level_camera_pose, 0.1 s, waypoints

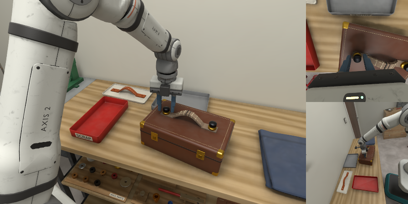R 44 417 585, 0 100 -1, 97 -1 -23, 38. Camera 1355, -1 56 83, 100 1 0
R511604396500600499597499477038

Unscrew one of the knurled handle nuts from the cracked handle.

R511605396500600499564499423038
